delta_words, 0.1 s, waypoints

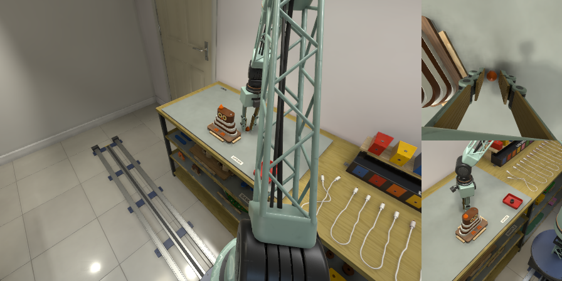R 220 689 854, 0 100 0, 98 0 19, 37. Camera 727, 0 68 73, 100 0 0

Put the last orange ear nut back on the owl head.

R up 1 ccw 1 close 19
